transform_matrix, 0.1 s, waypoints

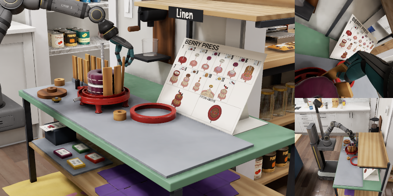R 558 -187 183, -3 2 -100, 77 -64 -3, 7, tips 13 26 104, 18 45 106, 3 47 105. Base. Camera -361 -1557 558, 57 76 -30, 80 -60 0
matrix: 0.637 0.771 -0.028 0.558 0.771 -0.636 0.021 -0.187 -0.002 -0.035 -0.999 0.183; gripper: 0.007; thumb: 0.013 0.026 0.104; index: 0.018 0.045 0.106; middle: 0.003 0.047 0.105
base: 0.000 0.000 0.000

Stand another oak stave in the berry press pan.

matrix: 0.637 0.771 -0.028 0.557 0.771 -0.636 0.021 -0.187 -0.001 -0.035 -0.999 0.179; gripper: 0.000; thumb: 0.014 0.031 0.103; index: 0.018 0.040 0.105
base: 0.000 0.001 0.000
